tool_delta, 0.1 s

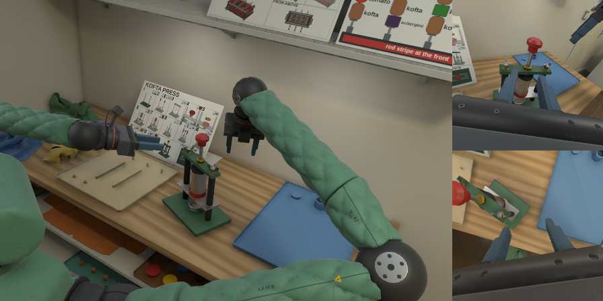R 99 517 950, 2 94 34, 100 -1 -5, 61. L -153 556 1008, 92 21 34, 35 0 -94, 34. Base. Camera 843, 5 48 87, 99 -11 0

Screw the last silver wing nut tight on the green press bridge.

done
